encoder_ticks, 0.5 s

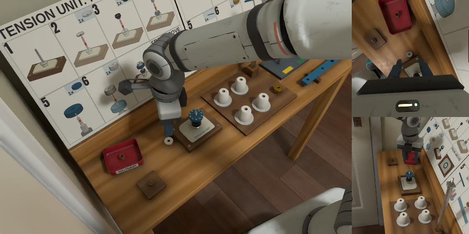R joints -33 13 111 2 51 -45, 456 260 96, 6 6 -100, 97 -24 4, 46. Torso joints 323. Camera 53 380 676, 56 -21 -80, -41 -91 -6
1677,2197,3311,2067,2628,1540,46,323

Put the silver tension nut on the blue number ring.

1670,2258,3312,2054,2616,1359,46,323
